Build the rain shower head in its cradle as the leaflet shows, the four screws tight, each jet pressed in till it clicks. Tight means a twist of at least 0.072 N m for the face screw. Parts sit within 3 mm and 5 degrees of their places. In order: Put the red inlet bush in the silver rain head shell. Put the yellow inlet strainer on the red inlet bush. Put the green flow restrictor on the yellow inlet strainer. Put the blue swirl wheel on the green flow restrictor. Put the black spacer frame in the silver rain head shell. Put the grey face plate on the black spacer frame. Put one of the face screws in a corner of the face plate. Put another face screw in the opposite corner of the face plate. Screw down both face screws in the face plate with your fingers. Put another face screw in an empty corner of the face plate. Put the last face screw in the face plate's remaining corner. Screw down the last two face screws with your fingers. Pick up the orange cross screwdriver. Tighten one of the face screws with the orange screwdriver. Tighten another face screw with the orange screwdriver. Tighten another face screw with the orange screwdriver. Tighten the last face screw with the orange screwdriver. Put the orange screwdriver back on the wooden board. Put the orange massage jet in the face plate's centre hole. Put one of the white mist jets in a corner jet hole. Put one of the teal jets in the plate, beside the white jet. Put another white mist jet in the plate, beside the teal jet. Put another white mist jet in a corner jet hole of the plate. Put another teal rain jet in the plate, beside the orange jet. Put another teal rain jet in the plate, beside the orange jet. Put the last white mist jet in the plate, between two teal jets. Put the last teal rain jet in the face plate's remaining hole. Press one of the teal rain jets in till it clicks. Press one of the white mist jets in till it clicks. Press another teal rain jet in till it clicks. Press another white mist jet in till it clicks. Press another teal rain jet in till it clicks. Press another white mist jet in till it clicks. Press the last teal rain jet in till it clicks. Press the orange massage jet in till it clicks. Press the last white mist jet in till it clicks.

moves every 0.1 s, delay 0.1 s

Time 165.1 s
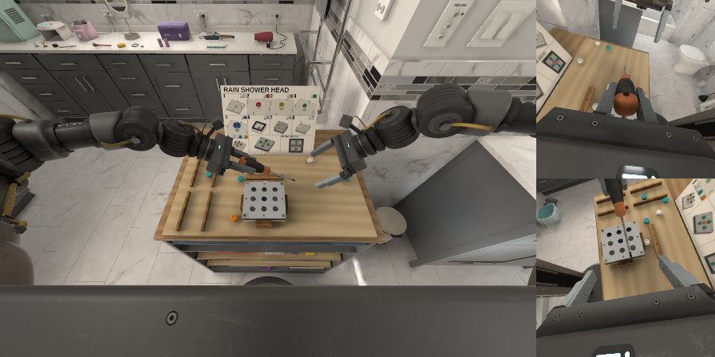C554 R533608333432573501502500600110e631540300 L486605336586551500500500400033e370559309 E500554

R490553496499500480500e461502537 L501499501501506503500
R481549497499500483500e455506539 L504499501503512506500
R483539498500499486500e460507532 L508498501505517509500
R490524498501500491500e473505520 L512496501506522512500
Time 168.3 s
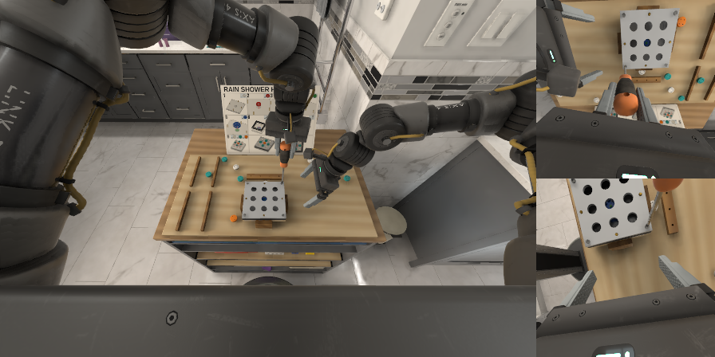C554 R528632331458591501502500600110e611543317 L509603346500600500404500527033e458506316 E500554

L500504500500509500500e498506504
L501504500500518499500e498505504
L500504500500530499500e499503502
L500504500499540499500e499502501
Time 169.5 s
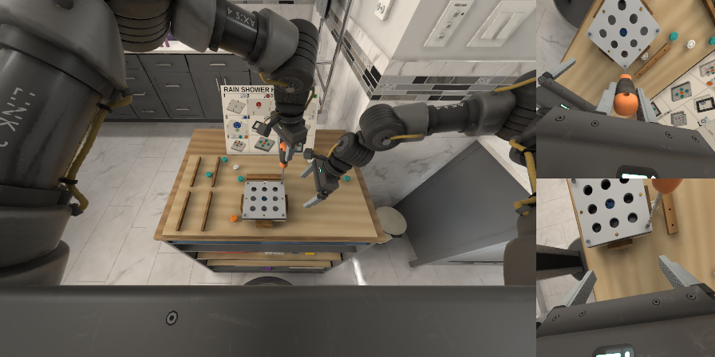C554 R528632331458591501502500600110e611543317 L509604346500600500452500588033e459507317 E500554

L501504499500528500500e500503502
L500504500499535500500e499504502
L500504500499536500500e499504502
L500503500499536500500e499502501
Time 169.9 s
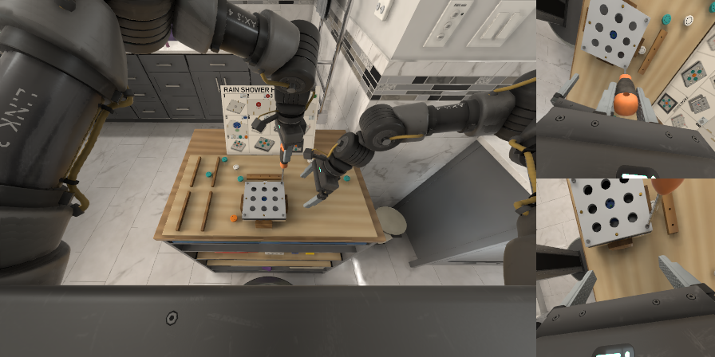C554 R528632331458591501502500600110e611543317 L509604346500600500487500599033e459508317 E500554

L500503499500533500500e499503502
L500503499500521500500
L499503499499509500500
L499503500
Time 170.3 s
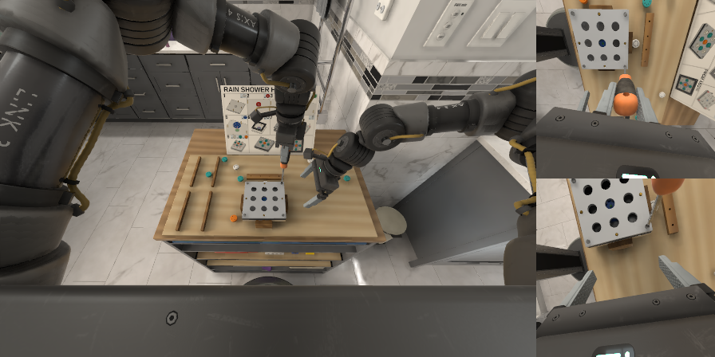C554 R528632331458591501502500600110e611543317 L510604346500600501524499597033e458508317 E500554

hold
hold
L500503499500511500500
L500503499500523500500
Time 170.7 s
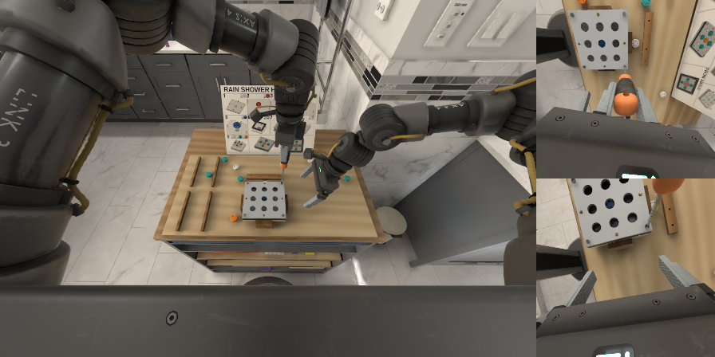C554 R528632331458591501502500600110e611543317 L509604346500600500526500597033e458508317 E500554

L500503499499528500500e501501500
L500503500499527500500
L500503500499518500500
hold
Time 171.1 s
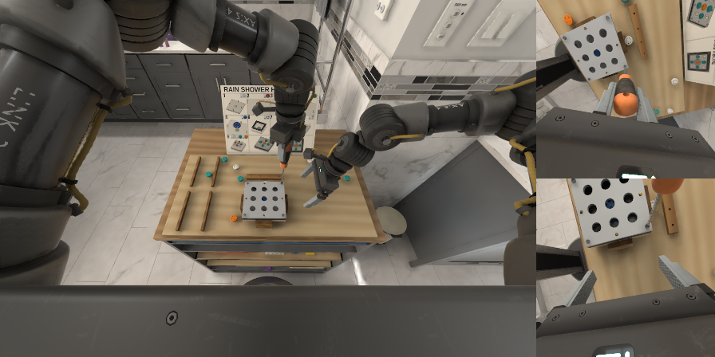C554 R527632331458591501502500600110e611543317 L510604346500600500558500582033e459507317 E500554

hold
L499501499500498500500
L499498499500495500500
L500494500499495500500
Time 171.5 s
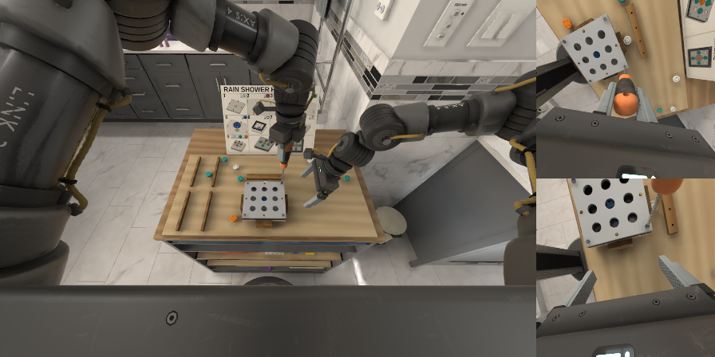C554 R527632331458591501502500600110e611543317 L509604346500600501558499581033e459507316 E500554

L500491500
L500493499
hold
hold
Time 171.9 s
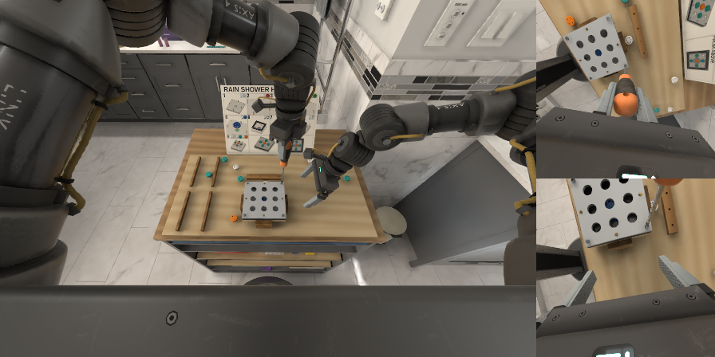C554 R527632331458591501502500600110e611543317 L509602346500600500556500583033e458506316 E500554

hold
L500499497500495500500
L500498493500489500500
L499496488500481500500
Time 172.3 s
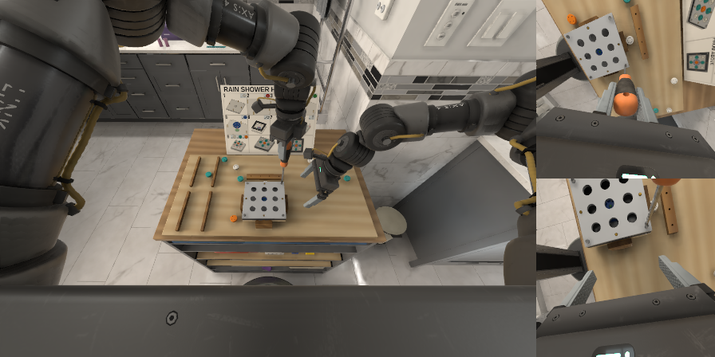C554 R527632331458591501502500600110e611543316 L509602345500600500552500586033e458506315 E500554

L499496484500474501500
L499496479500466501500
L499497475500459500500
L499498472500454500500
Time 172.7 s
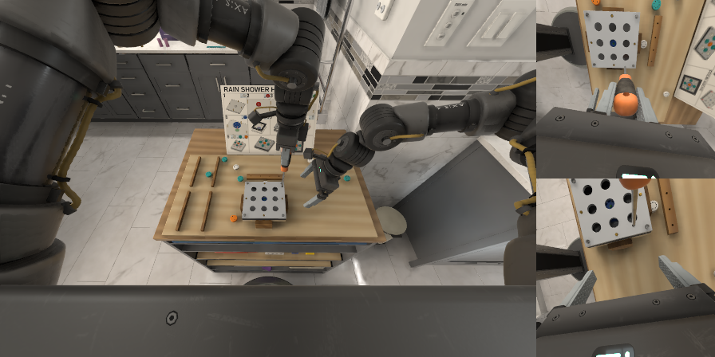C554 R527632331458591501502500600110e611543317 L509600338500600500514500599033e455506317 E500554

L499499470500452500500
L499500470500451500500
L499500470500450500500
L499501471500452500500
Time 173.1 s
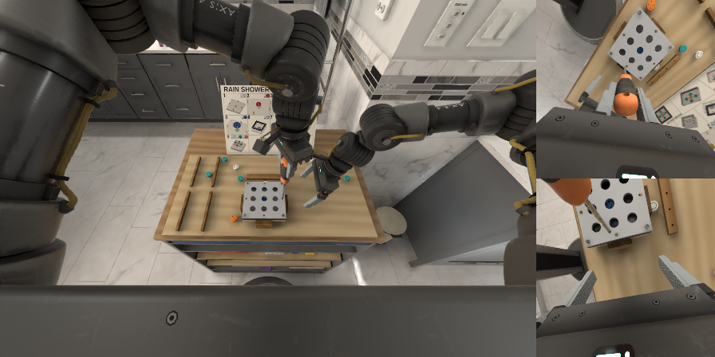C554 R528632331458591501502500600110e611543317 L509600326500600500448500586033e451508319 E500554

L500503474500457500500
L500504478499464500500
L499504482499471501500e504499499
L499503487500478501500e505491495
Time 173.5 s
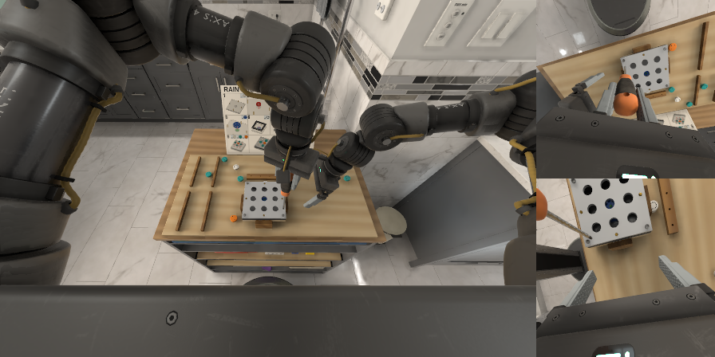C554 R528632331458591501502500600110e611543317 L509601316500600500410500544033e450512321 E500554

L500501492500486500500e503493496
L500500495500493500500e500498499
hold
hold
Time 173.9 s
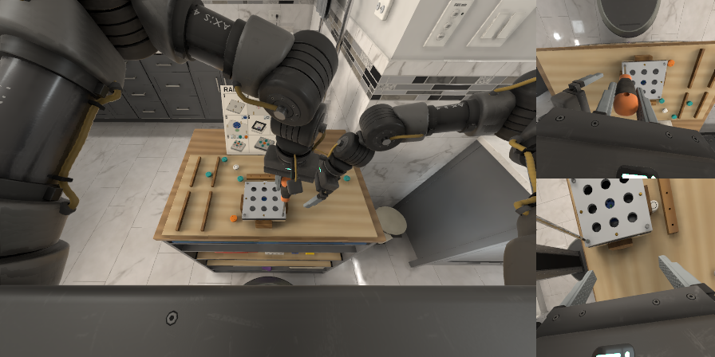C554 R527632331458591501502500600110e611543317 L509602313499600500404499527033e452510320 E500554

L500500501
hold
L501501500
L501502500500500499500
